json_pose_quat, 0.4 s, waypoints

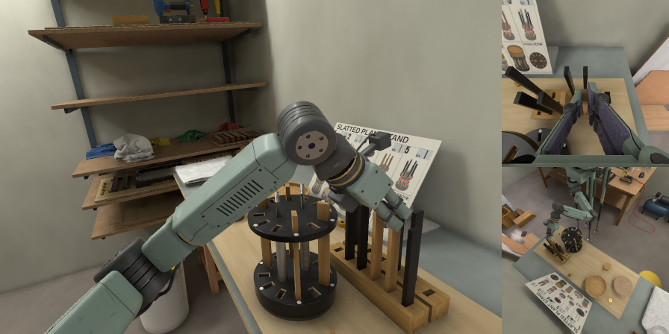R 785 266 1017, 70 8 -71, 11 -99 0, 8. Base. Camera 444 -100 1272, 23 92 -31, 96 -27 -9
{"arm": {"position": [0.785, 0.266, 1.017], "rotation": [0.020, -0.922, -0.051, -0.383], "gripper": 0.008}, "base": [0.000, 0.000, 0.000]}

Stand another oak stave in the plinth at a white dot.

{"arm": {"position": [0.774, 0.261, 1.138], "rotation": [0.028, -0.921, -0.067, -0.383], "gripper": 0.000}}
